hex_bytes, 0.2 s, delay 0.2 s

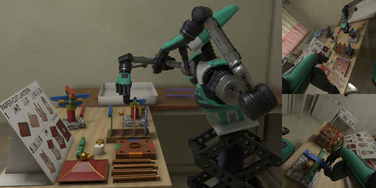R -74 371 1536, -2 100 -2, -3 -2 -100, 15, tips 15 31 124, 23 61 125, 6 61 126, -10 38 59, -21 40 54. L 115 163 1102, 0 100 1, 86 0 -52, 96, tips 15 12 123, 21 -106 124, 4 -106 125, -13 -107 122, -28 -104 102. Base. Camera 498, 0 22 98, 100 0 0

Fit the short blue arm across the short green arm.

7FC8017D18008008009E07FF79F80080186380080086B8008028068237FB7FF812800800800800800800000800800800800800800800800800800800800800800800800800800
